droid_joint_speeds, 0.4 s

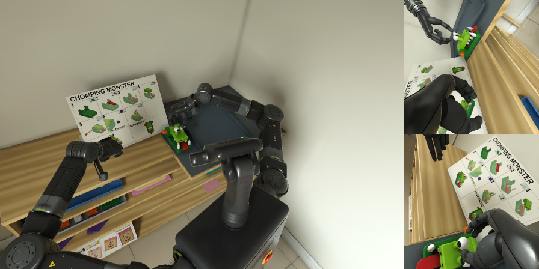R joints 112 58 -90 93 97 -62 0, 580 -253 933, 0 0 -100, 80 60 0, 30, tips 15 24 124, 24 70 125, 6 70 126, -10 40 66, -21 39 59. L joints 99 38 -79 89 94 -54 -50, 617 82 903, 47 0 -88, 0 100 0, 34, tips 15 -22 124, 23 -71 125, 6 -72 125, -10 -40 66, -22 -39 59. Torso joints 169. Base. Camera -25 289 1663, 46 -56 -69, -69 -71 12

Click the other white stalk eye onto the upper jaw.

[-0.01, 0.00, 0.00, 0.00, -0.01, 0.01, 0.00, 0.76, 0.000, 0.015, 0.000, 0.000, -0.013, 0.000, 0.000, -0.017, 0.000, 0.000, 0.000, 0.000, 0.000, 0.000, 0.000, 0.00, 0.00, 0.00, 0.00, 0.00, 0.00, 0.00, 0.64, 0.000, 0.000, 0.000, 0.000, 0.000, 0.000, 0.000, 0.000, 0.000, 0.000, 0.000, 0.000, 0.000, 0.000, 0.000, 0.000, 0.000, 0.000, 0.000]
